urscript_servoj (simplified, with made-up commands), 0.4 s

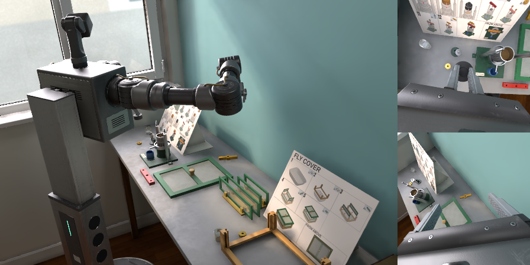R joints 89 80 -76 116 -60 4 -86, 524 -412 383, 55 38 -75, 57 -82 0, 110. L joints 81 43 -87 121 -71 -23 -53, 507 197 228, 33 -24 -91, -59 -81 0, 21. Torso joints 854. Base. Camera -925 -1328 1002, 72 56 -41, 58 -81 -7
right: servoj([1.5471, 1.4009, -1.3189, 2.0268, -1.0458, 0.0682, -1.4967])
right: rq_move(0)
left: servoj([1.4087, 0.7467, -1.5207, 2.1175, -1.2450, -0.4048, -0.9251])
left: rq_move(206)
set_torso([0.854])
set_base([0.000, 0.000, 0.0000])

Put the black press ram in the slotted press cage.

right: servoj([1.5441, 1.4034, -1.3203, 2.0262, -1.0411, 0.0688, -1.5000])
left: servoj([1.3981, 0.4944, -1.6796, 2.1351, -1.2227, -0.5752, -0.6790])
left: rq_move(227)
set_torso([0.855])
set_base([0.000, 0.000, -0.0001])
